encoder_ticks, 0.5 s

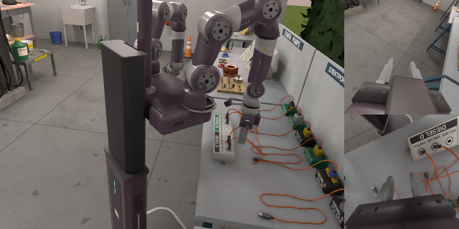R joints 22 9 46 125 27 2 4, 254 -262 1037, -2 3 -100, 79 61 0, 44. L joints 24 22 60 99 47 -56 2, 350 464 1047, 26 78 -57, 95 -31 1, 44. Torso joints 888. Base. Camera -487 -810 1605, 50 72 -48, 83 -55 6
2297,2151,2568,3465,2352,2074,2093,44,2319,2297,2729,3175,2586,1415,2067,44,888,0,0,2048

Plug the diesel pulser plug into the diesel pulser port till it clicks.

2663,2389,2387,3316,2086,2302,1972,44,2319,2297,2729,3175,2587,1414,2067,44,887,0,0,2048
